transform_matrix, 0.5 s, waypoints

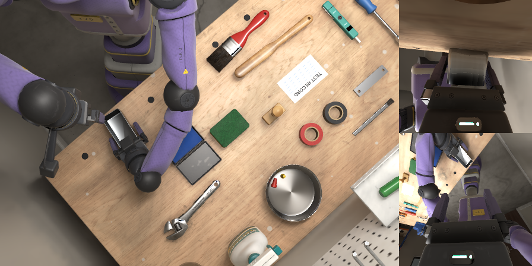R 327 18 1239, 0 0 -100, 0 -100 0, 68. L 333 42 905, -63 -48 -62, 61 -79 0, 68. Camera 399 246 1981, -8 0 -100, -7 100 0
right matrix: 1.000 0.000 -0.001 0.327 0.000 -1.000 -0.001 0.018 -0.001 0.001 -1.000 1.239; gripper: 0.068
left matrix: 0.488 0.608 -0.627 0.333 0.375 -0.794 -0.478 0.042 -0.788 -0.002 -0.616 0.905; gripper: 0.068

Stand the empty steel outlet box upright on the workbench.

right matrix: 1.000 0.000 0.000 0.327 0.000 -1.000 0.000 0.018 0.000 0.000 -1.000 1.239
left matrix: 0.490 0.609 -0.623 0.341 0.380 -0.793 -0.477 0.049 -0.785 -0.003 -0.620 0.966
